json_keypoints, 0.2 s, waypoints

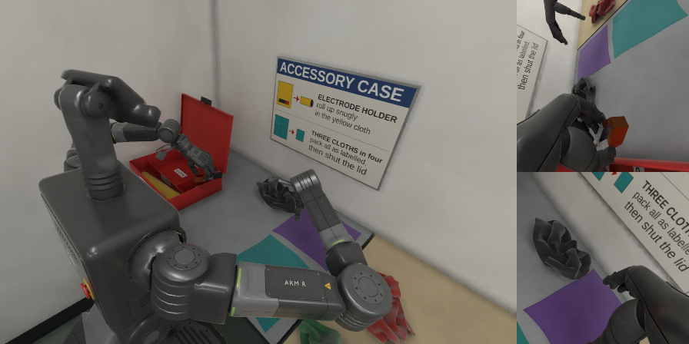R 536 -167 971, 9 3 -100, 93 34 9, 96, tips 15 -12 123, 21 104 125, 4 107 125, -12 107 122, -27 101 104. L 406 238 966, 23 15 -96, -40 91 5, 26, tips 16 -29 123, 21 -70 125, 4 -71 126, -12 -62 121, -27 -67 110. Base. Camera -92 -482 1559, 64 54 -55, 67 -74 5
{"right": {"points": [525.5, -170.0, 1090.2, 482.2, -186.5, 965.2, 590.5, -146.5, 976.2], "thumb": [14.9, -12.4, 122.9], "index": [21.1, 104.4, 124.7], "middle": [4.1, 106.6, 125.4], "ring": [-12.4, 107.1, 121.6], "little": [-27.2, 101.4, 103.8]}, "left": {"points": [378.5, 219.1, 1081.3, 396.3, 258.8, 967.1, 414.9, 216.5, 964.7], "thumb": [15.6, -29.2, 123.5], "index": [21.2, -70.5, 125.5], "middle": [3.5, -70.5, 125.7], "ring": [-12.2, -61.5, 120.7], "little": [-27.3, -66.5, 109.6]}, "base": [0.0, 0.0, 0.000]}

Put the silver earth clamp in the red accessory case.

{"right": {"points": [525.4, -169.9, 1090.1, 482.1, -186.6, 965.1, 590.5, -146.6, 976.1], "thumb": [15.2, -12.5, 123.1], "index": [21.2, 106.0, 124.0], "middle": [4.0, 106.6, 125.5], "ring": [-12.3, 107.4, 121.7], "little": [-27.9, 104.6, 101.6]}, "left": {"points": [375.8, 251.9, 1080.7, 399.9, 281.8, 965.9, 408.7, 251.4, 964.2], "thumb": [17.3, -53.0, 115.5], "index": [20.9, -54.1, 121.2], "middle": [3.9, -61.6, 122.6], "ring": [-12.2, -61.4, 120.8], "little": [-27.3, -66.4, 109.6]}, "base": [-0.1, 0.0, 0.000]}
